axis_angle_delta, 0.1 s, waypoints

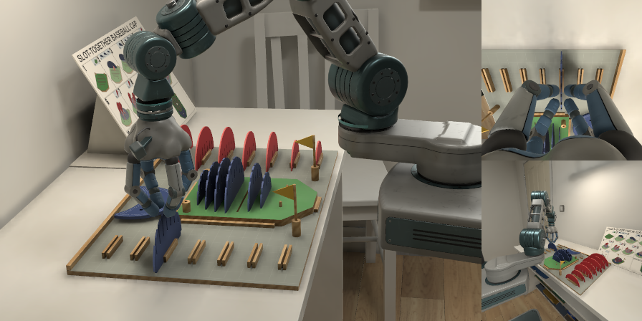R 494 323 865, 0 0 -100, 84 -55 0, 19, tips 0 -19 157, 19 0 157, 0 19 157, -19 0 157. Base. Camera -162 1407 1426, 39 -84 -36, -91 -41 -5

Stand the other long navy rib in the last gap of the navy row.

position: 0.0 0.0 -0.8; rotation: 0.95 0.25 0.19 0.1; gripper: 1.9; thumb: 0.0 -0.1 0.0; index: 0.1 0.0 0.0; middle: 0.0 -0.1 0.0; ring: 0.0 0.0 0.0
